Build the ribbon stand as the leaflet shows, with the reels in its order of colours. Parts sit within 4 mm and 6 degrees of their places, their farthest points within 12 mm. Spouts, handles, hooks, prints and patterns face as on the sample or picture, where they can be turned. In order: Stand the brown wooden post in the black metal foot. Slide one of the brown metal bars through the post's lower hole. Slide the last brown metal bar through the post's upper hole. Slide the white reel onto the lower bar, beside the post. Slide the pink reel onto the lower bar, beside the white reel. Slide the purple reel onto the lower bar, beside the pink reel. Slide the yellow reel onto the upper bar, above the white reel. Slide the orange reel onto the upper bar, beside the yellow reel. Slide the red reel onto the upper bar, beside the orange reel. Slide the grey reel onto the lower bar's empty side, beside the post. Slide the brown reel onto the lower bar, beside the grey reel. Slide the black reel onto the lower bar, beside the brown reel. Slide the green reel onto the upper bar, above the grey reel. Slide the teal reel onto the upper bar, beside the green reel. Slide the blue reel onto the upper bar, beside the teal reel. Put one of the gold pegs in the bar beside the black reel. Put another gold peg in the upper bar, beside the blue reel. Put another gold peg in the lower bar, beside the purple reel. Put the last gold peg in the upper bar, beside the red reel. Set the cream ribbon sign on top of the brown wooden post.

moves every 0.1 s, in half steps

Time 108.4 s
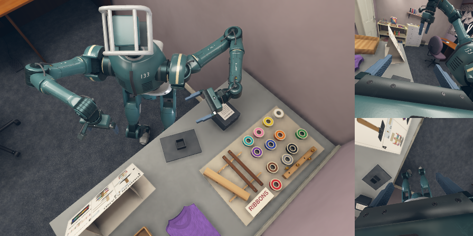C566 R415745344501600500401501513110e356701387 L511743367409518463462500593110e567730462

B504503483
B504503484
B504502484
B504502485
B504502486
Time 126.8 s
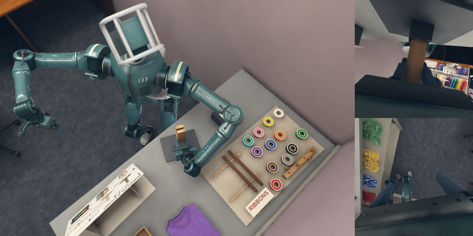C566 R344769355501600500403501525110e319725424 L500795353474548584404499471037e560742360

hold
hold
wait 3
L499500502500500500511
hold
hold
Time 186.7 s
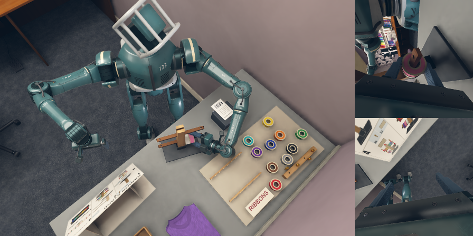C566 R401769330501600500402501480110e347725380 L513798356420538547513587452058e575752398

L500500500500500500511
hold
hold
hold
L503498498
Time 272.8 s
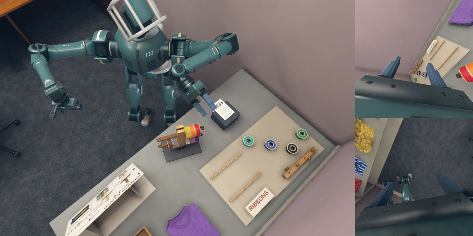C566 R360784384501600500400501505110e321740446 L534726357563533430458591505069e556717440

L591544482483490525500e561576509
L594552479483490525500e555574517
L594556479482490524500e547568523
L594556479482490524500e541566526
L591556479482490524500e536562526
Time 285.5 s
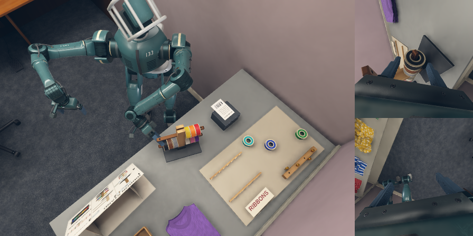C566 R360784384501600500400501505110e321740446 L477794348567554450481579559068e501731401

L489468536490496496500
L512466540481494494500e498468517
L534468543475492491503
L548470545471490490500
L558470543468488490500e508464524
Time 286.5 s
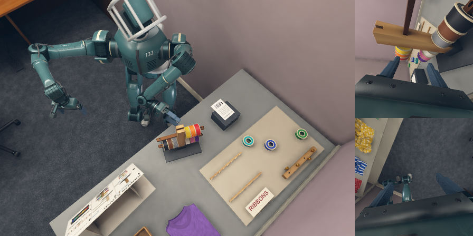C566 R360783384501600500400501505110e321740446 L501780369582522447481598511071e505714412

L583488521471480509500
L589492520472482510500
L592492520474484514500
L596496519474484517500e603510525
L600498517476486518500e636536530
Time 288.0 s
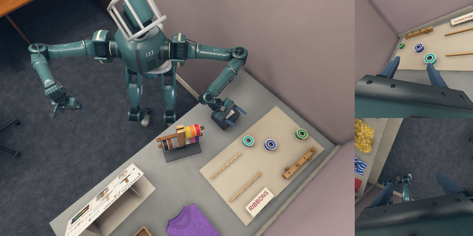C566 R360784384501600500400501505110e321740446 L581783373583543466445561443071e577756454

L594526463487492521500
L590528462489492522500
L586528461489492522500
L574524465488494519500
L554516473490496515500
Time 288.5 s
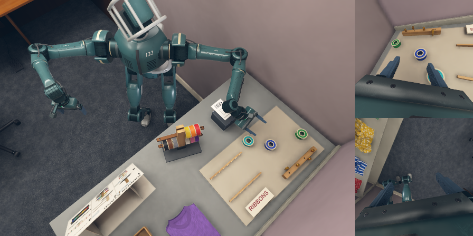C566 R360784384501600500400501505110e321740446 L606790364577555467441543432071e578760455

L532510483495498509500
L511504491499500504500
hold
hold
L499500499
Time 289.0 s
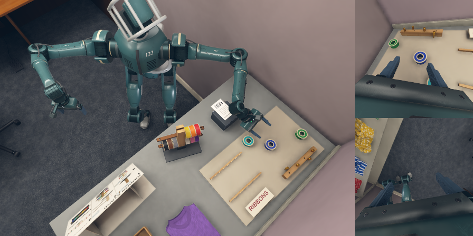C566 R360784384501600500400501505110e321740446 L610791362575557467439539431071e578759454

B502500501
B510498506
B522495514
B535492523
B546489530
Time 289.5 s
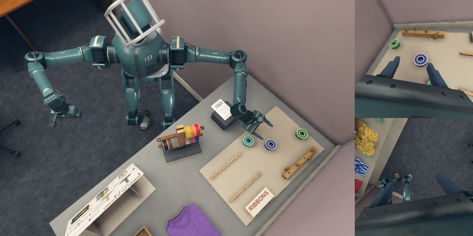C566 R362783369501600500400501500110e320740433 L613791359576557470443539428071e577759451

B553487535
B558487538
B560487539
B557488537
B552489534
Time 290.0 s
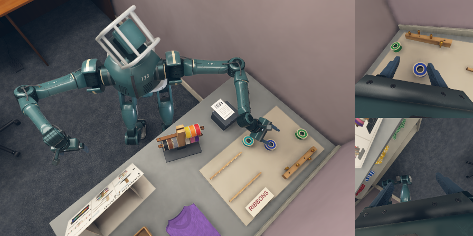C566 R372784327501600500401501486110e322740385 L622791353580557482454539420071e573759439

B544490529
B533492522
B520495513
hold
hold
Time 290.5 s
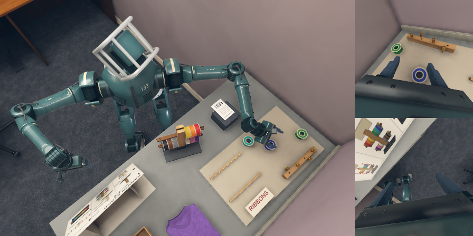C566 R378784310501600501402501480110e325740361 L625791350581557486458539418071e572759432

hold
hold
hold
hold
L501500502
L509504503498498501500
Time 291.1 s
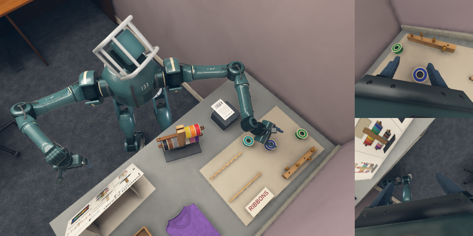C566 R378784311501600500402501480110e325740362 L625791351581557486458539418071e572759433

L523506509494494502500
L544512516488490503500
L563520522483486504500
L581526530480482506500
L593528534477480508500
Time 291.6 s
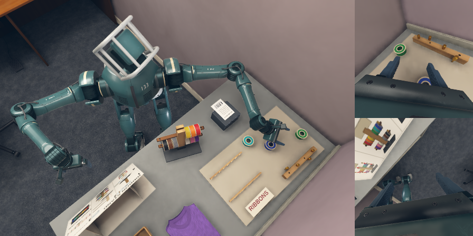C566 R378784311501600500402501480110e325740362 L639796356580559488467527410071e572760433

L596528534476480507500
L594528533476480507500
L591528531476480507500
L585526530477480506500
L562518521483486504500
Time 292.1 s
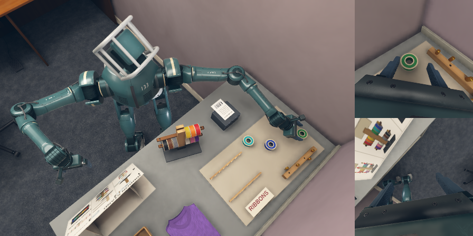C566 R378784311501600500402501480110e325740362 L665803365578562490484504401071e572760425

L537510511489492502500
L518504505
L506502501
L500502500500500500500
hold
hold
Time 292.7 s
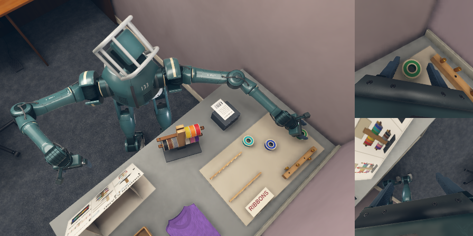C566 R378784311501600500402501480110e325740362 L670805366578562490488499401071e571761421

L500500500
hold
L501500502
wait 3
L500512500
L500522500
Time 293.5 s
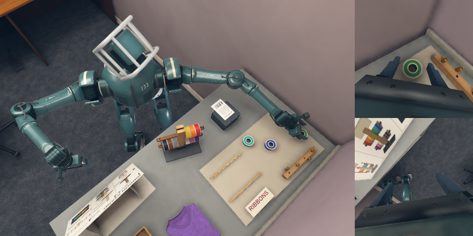C566 R378784311501600500402501480110e325740362 L670807367578562490488499401071e571761421

L500528500
L500530500
L500530500
L499528498
L499520498
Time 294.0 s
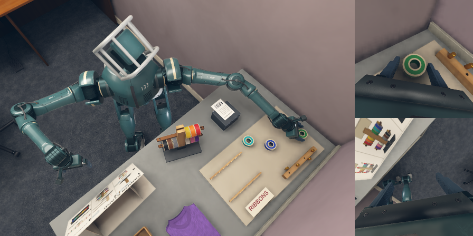C566 R378784311501600500402501480110e325740362 L670814367578562490488499401071e571763419

L500512500
hold
hold
L500500500500500500480
hold
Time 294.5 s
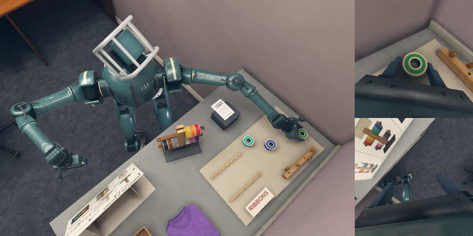C566 R378784311501600500402501480110e325740362 L670815367578562490488499401062e571764419

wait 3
L500500500500500500494
hold
hold
L500488500
L500472500
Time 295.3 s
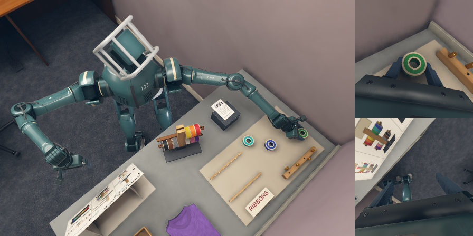C566 R378784311501600500402501480110e325740362 L670814367578562490488499401057e571764419

L492454498501502502500
L479442490501506502500
L453440481504512502500
L428444469505518504500
L414450462506520506500
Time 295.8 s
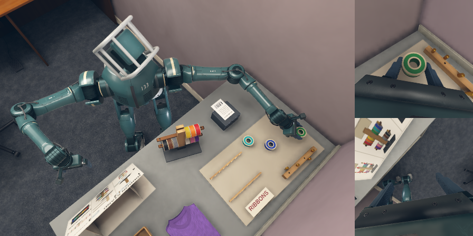C566 R378784311501600500402501480110e325740362 L658799362575564484478501403057e572760429

L409452458509522506500
L406452457509524506500
L404452458507524507500
L404454458508524509500
L404454458510524508500
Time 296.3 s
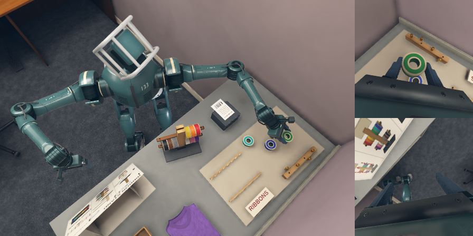C566 R378784311501600500402501480110e325740362 L632785351566570473456507410057e572760435

L403456459511526505500
L401454463511526505500e497484492
L401454468512526504500e498476487
L401454471514526503500
L399458472516526502500
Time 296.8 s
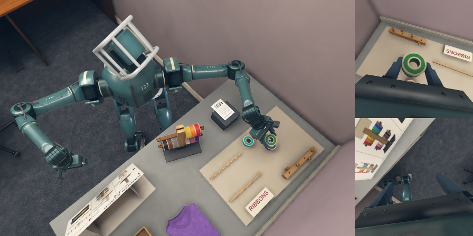C566 R378784311501600500402501480110e325740362 L605773342557575466436515425057e571756432

L397456476516528502500
L398454477516528502500
L399454479516528499500
L397456480516528499500e489458466
L398458482516528499500
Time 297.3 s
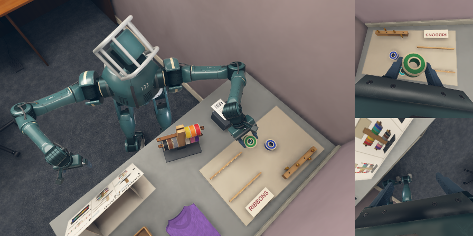C566 R378784311501600500402501480110e325740362 L577760336548580464419525447057e570747424

L401458485518528498500
L399462486518528498500
L400466488518528495500
L401470492519528492500
L403472496519528492500e468450459
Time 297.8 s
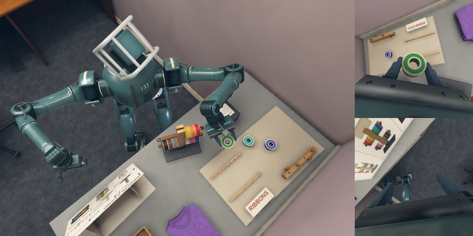C566 R378784311501600500402501480110e325740362 L550751334543583466410537476057e564735411

L402474498520528491500e460436469
L402476498522528490500e448422477
L403478500521530488500e442420481
L405480502521530488500e439432478
L403484503521528488500e434438474
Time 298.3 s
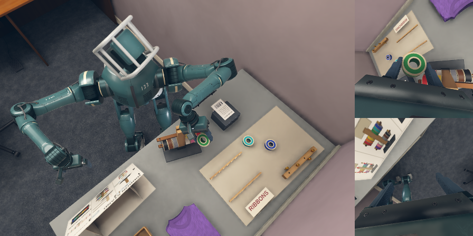C566 R378784311501600500402501480110e325740362 L524745334544585471413548510057e550716404

L403490503521528488500e432448471
L403494503522528485500e432458467
L404504507522526485500e425458471
L405514509522526485500e423464472
L406522510522526483500e423476465
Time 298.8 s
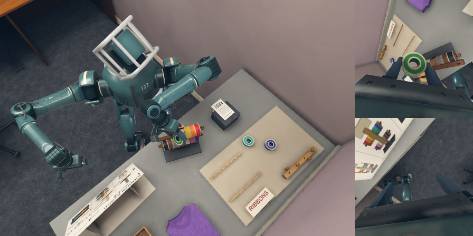C566 R378784311501600500402501480110e325740362 L497746336550584477427555541057e530704396

L404528512521526481500e414478466
L404534512521524481500e404478473
L405536513520524479500e405488470
L410540513520524479500e401494475
L419546512521524481500e403498481
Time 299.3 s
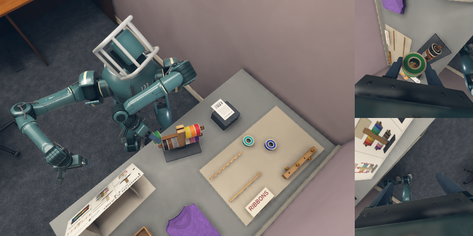C566 R378784311501600500402501480110e325740362 L472756339561577480451556567057e504700388

L440558507521524481500e422512473
L461572502521524481500e445524465
L486572500519520485500
L502558503514516488500
L512532504
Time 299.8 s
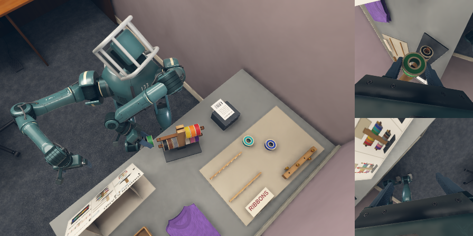C566 R378784311501600500402501480110e325740362 L466772340568570480473549583057e490705380

L515512504502502499500
hold
L504498502
hold
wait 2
L503500501
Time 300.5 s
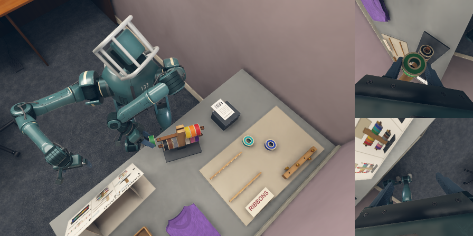C566 R378784311501600500402501480110e325740362 L467773341568571481473549583057e492705380

L506498501
L512498504
L519500507
L527500508
L534500511
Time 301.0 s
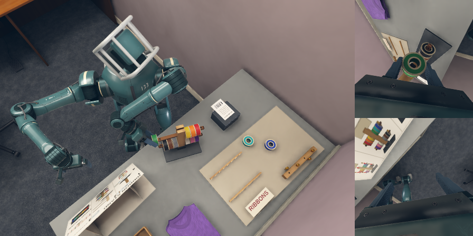C566 R378784311501600500402501480110e325740362 L471773342568571480473549583057e496704381

L542500513
L546502515
L549502515
L549500515e537490523
L548500514
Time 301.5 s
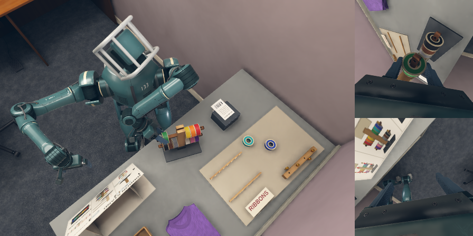C566 R378784311501600500402501480110e325740362 L484773346568571480473549583057e507702386

L546502515
L537504511
L527506508
L515504504
L507502503
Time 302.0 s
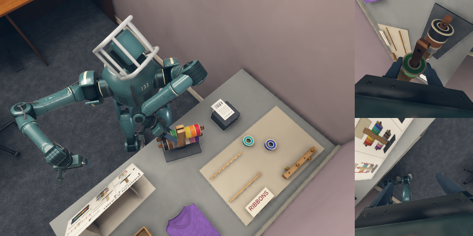C566 R378784311501600500402501480110e325740362 L493774349568571480473549583057e515701389

L503502501
hold
hold
hold
hold
L500500500499500498511
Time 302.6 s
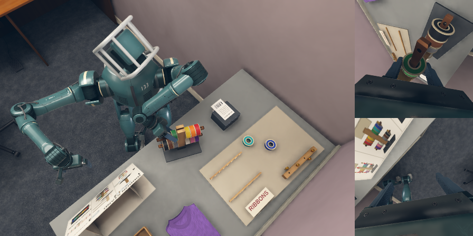C566 R378784311501600500402501480110e325740362 L493774349568570480473549583057e515701389

hold
hold
hold
L497496502
L492490503
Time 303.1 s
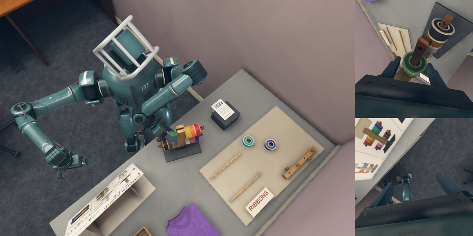C566 R378784311501600500402501480110e325740362 L493774349569570480473550582068e515701389

L482480505
L470470508
L471458510499500503500
L483452511499500506500
L507446510495498511500
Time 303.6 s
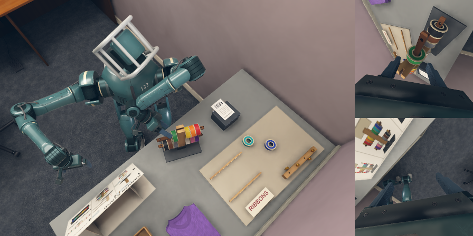C566 R378784311501600500402501480110e325740362 L487764351566572479472550582068e513698393

L532440508491496516500e556492554
L552434506488494522503e578500566
L567430503486494526500
L574432503486494526500
L577438503486494526500
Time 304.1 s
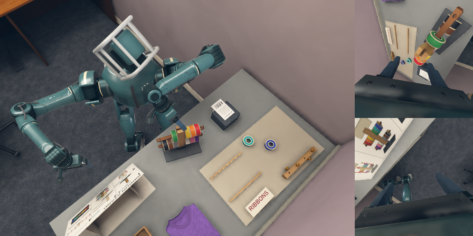C566 R378784311501600500402501480110e325740362 L503746353550582473456551574071e534701409

L574454503486494526500
L574472503486494526500
L576492502486492526500
L574510503486492526500e572574536
L573530501485494524500e573590533
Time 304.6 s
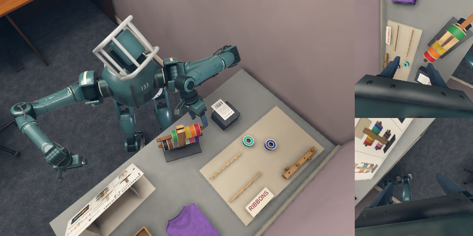C566 R378784311501600500402501480110e325740362 L524742353529588464439546564071e555716422

L573550501485494524500e570606532
L574564503486494526500
L576570502486494526500
L573570501486494526500
L573572501486494526500
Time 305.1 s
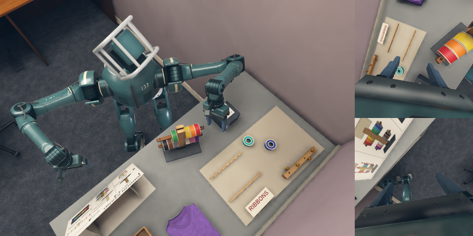C566 R378784311501600500402501480110e325740362 L544760354509588453425537555071e570747434

L574572503486494526500
L574570503486494526500
L574568503485492527500
L576568502485492527500
L576570502486494526500
